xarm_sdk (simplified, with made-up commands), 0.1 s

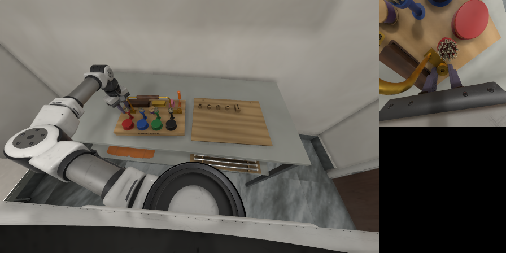R 697 401 61, 0 -1 -100, -90 44 -1, 26. Base. Head 4 56. Camera 241 5 598, 56 4 -83, 7 -100 0
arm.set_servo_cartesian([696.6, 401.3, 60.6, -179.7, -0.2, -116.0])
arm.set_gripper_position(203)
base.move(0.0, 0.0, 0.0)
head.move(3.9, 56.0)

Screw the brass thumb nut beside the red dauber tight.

arm.set_servo_cartesian([695.6, 400.2, 61.6, -179.7, -0.2, -127.0])
arm.set_gripper_position(156)
base.move(-0.2, -0.1, 0.0)
